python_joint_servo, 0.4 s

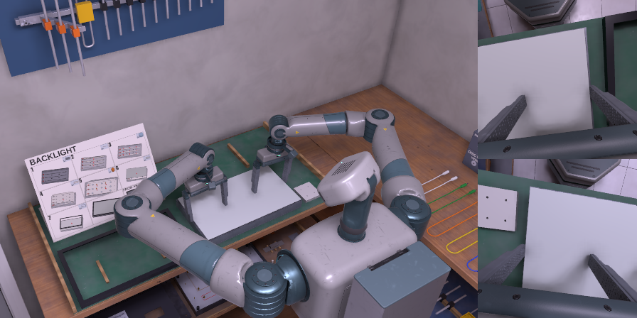R joints 92 36 -96 97 -87 81 -120, 633 -169 64, 0 8 -100, -1 100 8, 128. L joints 90 28 -93 95 -89 83 -113, 630 98 63, 0 -8 -100, -1 100 -8, 128. Torso joints 650. Base. Camera -538 704 1393, 65 -41 -64, -51 -86 2
right.servo_j([1.599, 0.631, -1.670, 1.692, -1.523, 1.414, -2.092])
right.gripper.move(0.128)
left.servo_j([1.564, 0.495, -1.616, 1.661, -1.555, 1.450, -1.968])
left.gripper.move(0.128)
torso.move(0.650)
base.move(0.000, 0.000, 0.000)

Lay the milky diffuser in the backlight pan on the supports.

right.servo_j([1.593, 0.627, -1.668, 1.692, -1.524, 1.405, -2.091])
left.servo_j([1.558, 0.495, -1.614, 1.657, -1.558, 1.439, -1.974])
base.move(0.000, 0.000, 0.001)
